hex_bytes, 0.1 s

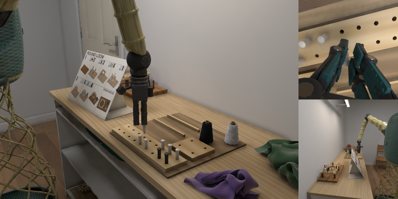R -39 421 993, 0 100 1, -7 -1 100, 13. Base. Camera 521, 0 33 95, 100 1 0

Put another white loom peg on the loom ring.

7F68196EA800800800EF8800800800
